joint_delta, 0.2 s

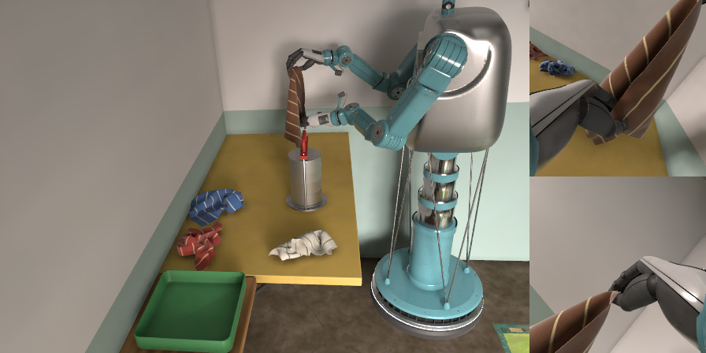R joints 29 13 -23 112 8 -39 6, 597 -86 380, 79 23 -57, 50 32 81, 0, tips 15 43 123, 22 52 125, 5 53 124. L joints 30 -3 -62 75 -48 -57 154, 544 -89 162, 67 -64 -38, -69 -72 0, 5, tips 15 -35 124, 21 -56 125, 4 -54 125. Torso joints 391. Base. Camera 118 1585 865, 31 -82 -48, -95 -31 -8

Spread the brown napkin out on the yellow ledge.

Rt502511496i499491496m499498499 L500500500500500500500495t500496500i500505500m500505500 B500500500
